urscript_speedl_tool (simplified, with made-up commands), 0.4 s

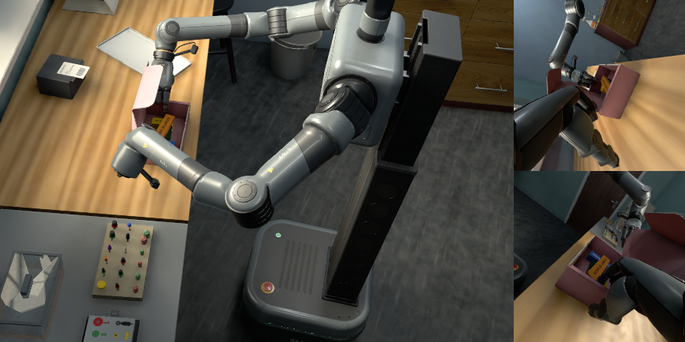R -148 1288 1410, 0 99 -15, -11 -15 -98, 14, tips 17 25 124, 25 67 125, 6 43 74, -13 40 67. L -215 1248 1134, -39 87 31, -33 18 -93, 30, tips 17 6 124, 25 -42 65, 6 -39 63, -13 -37 60. Base. Camera 2095, 8 74 67, 99 -11 0

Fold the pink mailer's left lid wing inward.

right: speedl(in_tool([0.000, 0.000, 0.000, 0.00, 0.00, 0.00]), a=5)
right: rq_move(214)
right: set_thumb([0.000, 0.000, 0.000])
right: set_index([0.000, 0.000, 0.000])
right: set_middle([0.000, 0.000, 0.000])
right: set_ring([0.000, 0.000, 0.000])
left: speedl(in_tool([0.070, -0.085, 0.001, -0.02, 0.33, -0.20]), a=5)
left: rq_move(175)
left: set_thumb([0.000, 0.000, 0.000])
left: set_index([0.000, 0.000, 0.000])
left: set_middle([0.000, 0.000, 0.000])
left: set_ring([0.000, 0.000, 0.000])
set_base([0.000, 0.000, -0.003])
